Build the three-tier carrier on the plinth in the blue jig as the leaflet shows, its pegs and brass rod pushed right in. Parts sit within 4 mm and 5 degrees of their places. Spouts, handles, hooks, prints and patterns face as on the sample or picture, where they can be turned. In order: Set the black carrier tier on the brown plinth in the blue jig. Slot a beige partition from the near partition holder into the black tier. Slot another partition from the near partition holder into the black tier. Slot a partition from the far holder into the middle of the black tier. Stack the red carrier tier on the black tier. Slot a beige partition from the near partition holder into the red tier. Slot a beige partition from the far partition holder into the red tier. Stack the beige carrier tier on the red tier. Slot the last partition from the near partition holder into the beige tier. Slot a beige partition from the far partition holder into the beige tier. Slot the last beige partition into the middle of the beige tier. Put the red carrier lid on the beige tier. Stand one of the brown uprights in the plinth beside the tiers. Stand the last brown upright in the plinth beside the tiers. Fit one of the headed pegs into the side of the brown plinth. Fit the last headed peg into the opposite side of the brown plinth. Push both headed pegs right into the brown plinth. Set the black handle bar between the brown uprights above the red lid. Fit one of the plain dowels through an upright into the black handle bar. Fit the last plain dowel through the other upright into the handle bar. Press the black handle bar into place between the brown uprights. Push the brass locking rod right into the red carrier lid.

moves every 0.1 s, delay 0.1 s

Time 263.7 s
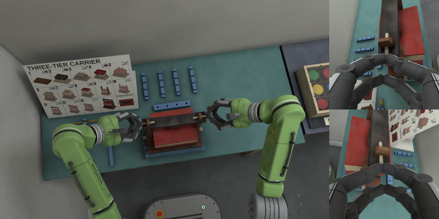C575 R536735309429569516488465593000t518492643i518503644m482506643r482494643e573728231 L472735300564569535513534407000t518508643i518497644m482494644r482505643e464714212

Rt500497501i500503501m500502501r500498501 Lt500503501i500497501m500499501r500502501
Ri500502501r500499501 Li500498501
Rt500508496i500489494m500489494r500511494 Lt500497498i500504498m500505497r500495497
Rt500518492i500476486m500477486r500524486 Lt500487494i500518490m500517490r500483490
Rt500520490i500473482m500473482r500527482 Lt500480489i500528481m500527481r500473481
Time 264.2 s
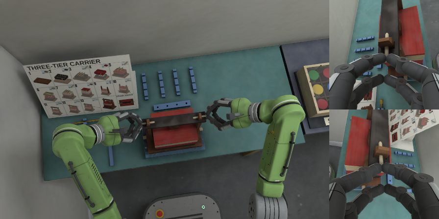C575 R536735309429569516488465593000t518491643i518503644m482506643r482494643e573728231 L472735300564569535513534407000t518509644i518496644m482494644r482506644e464714212

Rt500516491i500477485m500477485r500523485 Lt500484491i500523485m500523485r500477485
Rt500508495i500486492m500486492r500514492 Lt500492495i500514492m500513492r500487493
Rt500501499i500496498m500496499r500504499 Lt500499499i500504498m500504498r500496499
Rt500496501i500503502m500503502r500497502 Lt500504502i500497502m500497502r500503503
Lt500503501r500502502
Rm500501501 Lm500499501
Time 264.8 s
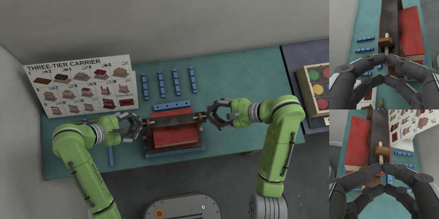C575 R536735309429569516488465593000t518490644i518504645m482507644r482493644e573728231 L472735300564569535513534407000t518510644i518496645m482493644r482507644e464714212

Rt500505499i500493497m500492497r500508497 Lt500495498i500507497m500508497r500492497
Rt500515494i500480489m500479489r500521489 Lt500485494i500520489m500521489r500479489
Rt500521489i500472481m500471481r500529481 Lt500479489i500528481m500529481r500471481
Rt500515492i500478486m500477486r500523486 Lt500485492i500522485m500523485r500477485
Rt500508496i500487493m500486493r500513493 Lt500493497i500513493m500514493r500486493
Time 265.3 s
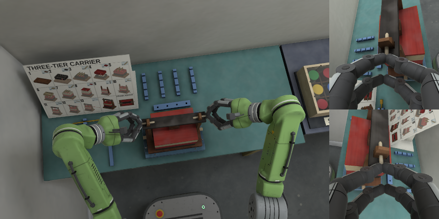C575 R536735309429569516488465593000t518493643i518503644m482505644r482495643e573728231 L472735300564569535513534407000t518508643i518497644m482495643r482505643e464714212

Rt500500499i500497499m500496499r500503499 Lt501500500i500503499m500504499r500496499
Rt500497501i500502501m500502501r500498501 Lt500504501i500497501m500499501r500502501
Rt500497501i500503501 Lm500499501
hold
Rt500505498i500493497m500493496r500507497 Lt500491496i500513493m500512493r500487493
Rt500515493i500480488m500481488r500518489 Lt500481491i500525484m500524484r500476484
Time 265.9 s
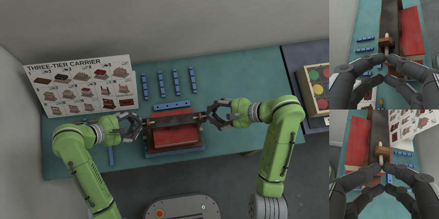C575 R536735309429569516488465593000t518489644i518506645m482507645r482493644e573728231 L472735300564569535513534407000t518511644i518495645m482493645r482507645e464714212

Rt500521489i500472481m500473481r500527481 Lt500480489i500527482m500526481r500474481
Rt500516492i500478486m500479486r500521486 Lt500488494i500517490m500516490r500484490
Rt500508496i500487493m500488494r500511494 Lt500496498i500508497m500507497r500493497
Rt500501500i500497499m500498500r500502500 Lt500503501i500498502m500497502r500503502
Rt500497501i500502501m500503502r500497502 Li500498502
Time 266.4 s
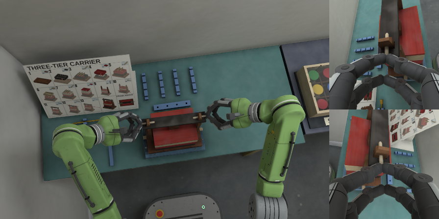C575 R536735309429569516488465593000t518492644i518503644m482505643r482494643e573728231 L472735300564569535513534407000t518508644i518497644m482494643r482506643e464714212

Ri500502501 Lt500502501i500498501m500499501
R503495499m500501501 L498496498t500498499i500503498m500504498r500496498
R507492499t500507497i500490495m500489495r500511495 L494492497t500488495i500517490m500518491r500483491
R521494502500499501500t500517491i500477486m500476486r500524486 L482494498498500501500t500480489i500527481m500527482r500473482
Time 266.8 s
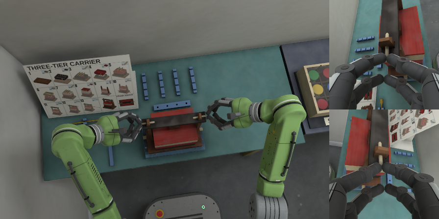C575 R537734309429569516488465593000t518490645i518505645m482508644r482492644e573728231 L471734300564569535513534407000t518510644i518496645m482493644r482507644e464714212

R535499504500499502500t500520489i500473482m500472482r500528482 L470499499496499504500t500481489i500526482m500526482
R543508506501499503500t500512493i500483489m500482489r500518489 L466508504492498508500t501488493i500517489m500517489r500483489
R547516506503498505500t500495499i500504499m500503499r500497499 L467515508487498512500t501502499i500498499m500498499r500502499
R548520506503497506500t500483502i500521503m500520503r500480503 L470518511484498514500t500513502i500483503m500483503r500517503
